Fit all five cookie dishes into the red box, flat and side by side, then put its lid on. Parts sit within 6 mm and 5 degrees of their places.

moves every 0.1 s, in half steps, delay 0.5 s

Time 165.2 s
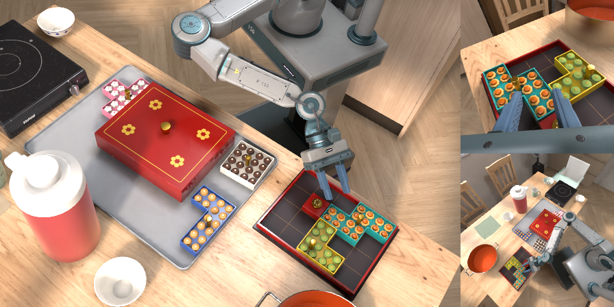C555 R580762411533556424408500460040e485716503

R406494560e480446614
R406496560500502500500e490440613
R404498561500502500500e500436609
R404498561500504500500e509432602
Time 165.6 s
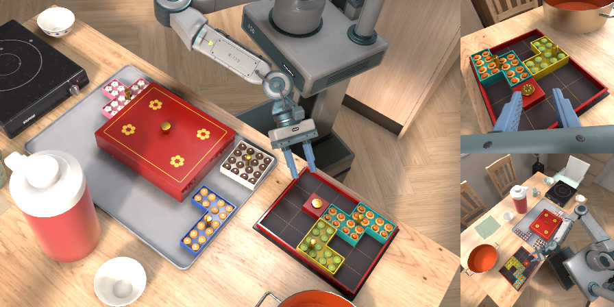C555 R559760424531557424407500462040e475708528

R404494561500504502500e518424592
R404498561
R404498561500502500500
R404498561500504500500
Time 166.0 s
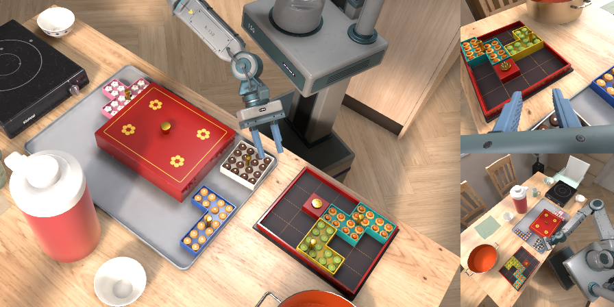C555 R542759436530556423407500464040e472700546

R404498561502504500500
R404500561502504500500
R404500561e531440516
R404500561500502500500e527448506
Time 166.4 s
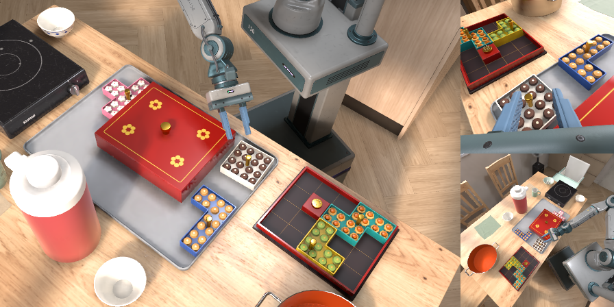C555 R521759449528557422406500466040e476684566

R403500559500504502500
R406502560
R404504563500504500500e509478495
R402504561
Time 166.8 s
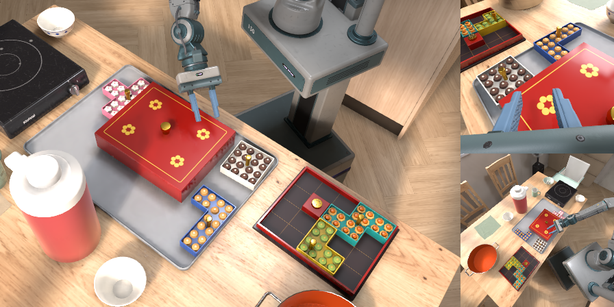C555 R501758463526557422405500469040e483669576

R403504559500504500500
R406508560e495508495
R406510562500504500500e490512487
R413516553e485524492
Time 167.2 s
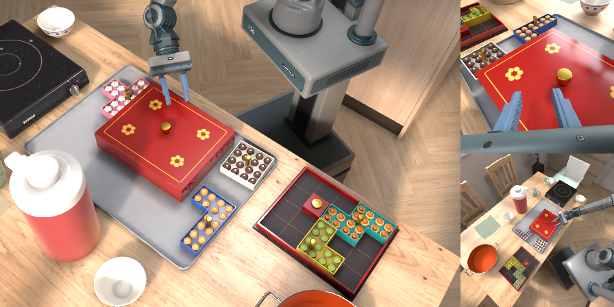C555 R478758478524557422404500471040e488659577

R426524545e481532497
R448528534500502500500e482530490
R476528516e488520488
R494522503e493512491
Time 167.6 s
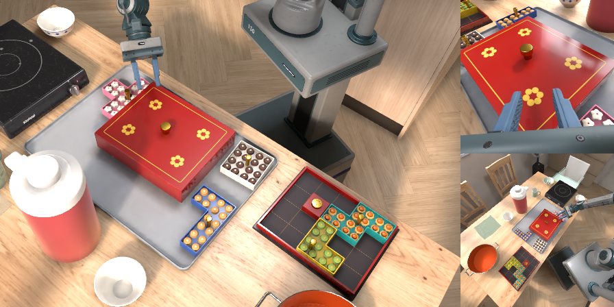C555 R457759491522557421404500474040e487660575

R498512500
hold
hold
hold
